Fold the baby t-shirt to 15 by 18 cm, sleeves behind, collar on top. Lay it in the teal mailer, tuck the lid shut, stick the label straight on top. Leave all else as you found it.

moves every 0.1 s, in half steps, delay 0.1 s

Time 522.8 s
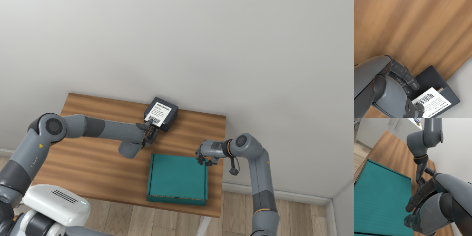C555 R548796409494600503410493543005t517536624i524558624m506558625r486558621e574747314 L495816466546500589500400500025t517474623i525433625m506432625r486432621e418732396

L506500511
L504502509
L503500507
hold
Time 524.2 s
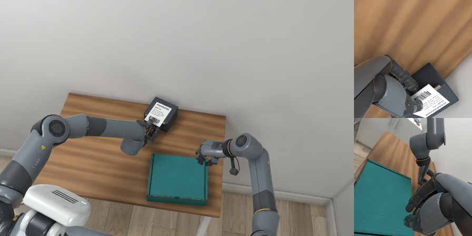C555 R548796409494600503410493543005t517536624i524558624m506558625r486558621e574747314 L496816468546500589500400500005t517465624i524446626m506442625r487444621e420733396

Lt500494499m500506499
Lt500495498i500504499m500501499r500504500
Lt502485494i499510496m500503498r500505500
Lt503476489i499515493m500506496
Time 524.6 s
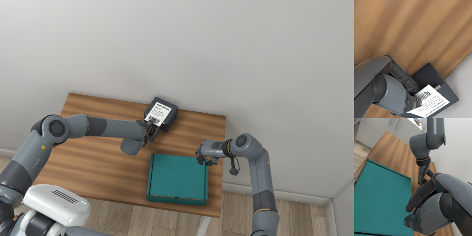C555 R548796409494600503410493543005t517536624i524558624m506558625r486558621e574747314 L496816468546500589500400500000t517461624i524448625m506447624r487449621e420733396

L500500500t504473487i499517492m500507496
Lt504474488i499518492
hold
hold
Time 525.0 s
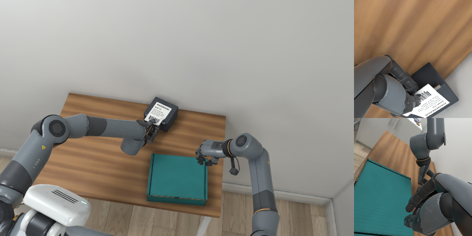C555 R548796409494600503410493543005t517536624i524558624m506558625r486558621e574747314 L496816468546500589500400500000t517459623i524448625m506447624r487453621e420733396

L498496500493500505500
L500492502486500509500
L500486502481500510500
L501484504477500511500
